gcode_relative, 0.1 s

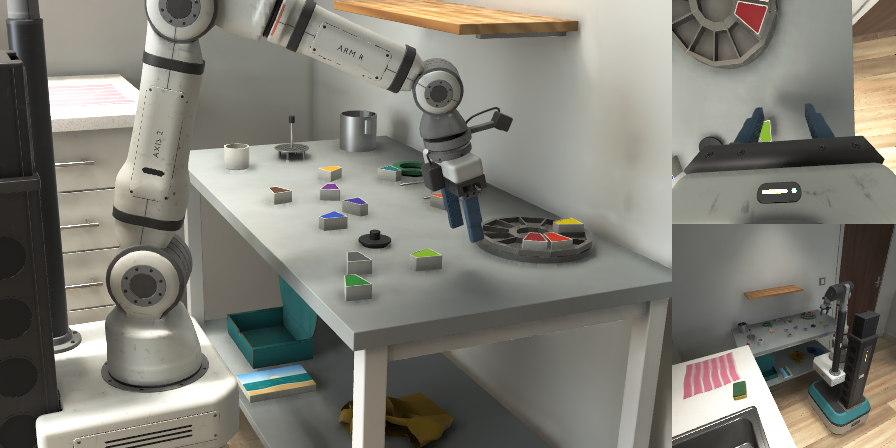R 510 -162 79, 27 -1 -96, -9 -100 -1, 59. Base. Camera -192 -1280 498, 38 87 -31, 92 -40 1

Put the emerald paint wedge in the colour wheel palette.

G91 G1 X-30.1 Y-2.4 Z0.3 A0.3 B2.8 C-0.1 S59.0
